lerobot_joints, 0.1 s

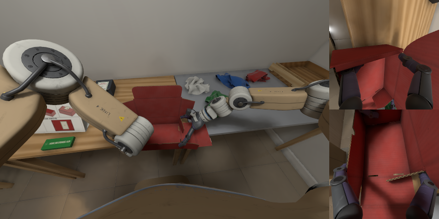R joints 78 46 -106 104 -31 10 157, 364 -118 855, 1 69 -73, 98 -15 -13, 126, tips 0 -85 138, 0 83 139. L joints 101 -16 -128 114 -77 -36 47, 389 85 872, 63 3 -78, 78 3 63, 67, tips 0 43 146, 0 -41 147. Torso joints 507. Base. Head -7 51. Camera 96 -11 1371, 63 -8 -78, -12 -99 0
{"right_j1.pos": 78.5, "right_j2.pos": 45.6, "right_j3.pos": -106.1, "right_j4.pos": 104.0, "right_j5.pos": -31.3, "right_j6.pos": 9.9, "right_j7.pos": 156.9, "right_grip.pos": 100, "right_thumb_x.pos": 0.0, "right_thumb_y.pos": -85.4, "right_thumb_z.pos": 137.9, "right_index_x.pos": 0.0, "right_index_y.pos": 82.9, "right_index_z.pos": 139.4, "left_j1.pos": 101.2, "left_j2.pos": -15.9, "left_j3.pos": -127.8, "left_j4.pos": 114.0, "left_j5.pos": -76.8, "left_j6.pos": -35.6, "left_j7.pos": 47.4, "left_grip.pos": 53, "left_thumb_x.pos": 0.0, "left_thumb_y.pos": 42.8, "left_thumb_z.pos": 146.0, "left_index_x.pos": 0.0, "left_index_y.pos": -41.0, "left_index_z.pos": 146.6, "t1.pos": 507.0, "forward.pos": 0.0, "left.pos": 0.0, "turn_left.pos": 0.0, "pan.pos": -7.1, "tilt.pos": 50.7}

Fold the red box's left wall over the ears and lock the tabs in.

{"right_j1.pos": 78.5, "right_j2.pos": 45.6, "right_j3.pos": -106.3, "right_j4.pos": 103.6, "right_j5.pos": -31.4, "right_j6.pos": 10.5, "right_j7.pos": 156.1, "right_grip.pos": 100, "right_thumb_x.pos": 0.0, "right_thumb_y.pos": -69.2, "right_thumb_z.pos": 144.9, "right_index_x.pos": 0.0, "right_index_y.pos": 54.1, "right_index_z.pos": 148.4, "left_j1.pos": 100.0, "left_j2.pos": -15.7, "left_j3.pos": -128.8, "left_j4.pos": 112.9, "left_j5.pos": -75.9, "left_j6.pos": -36.6, "left_j7.pos": 46.1, "left_grip.pos": 52, "left_thumb_x.pos": 0.0, "left_thumb_y.pos": 43.0, "left_thumb_z.pos": 146.0, "left_index_x.pos": 0.0, "left_index_y.pos": -38.9, "left_index_z.pos": 146.6, "t1.pos": 506.9, "forward.pos": 0.0, "left.pos": 0.1, "turn_left.pos": 0.0, "pan.pos": -7.1, "tilt.pos": 50.7}
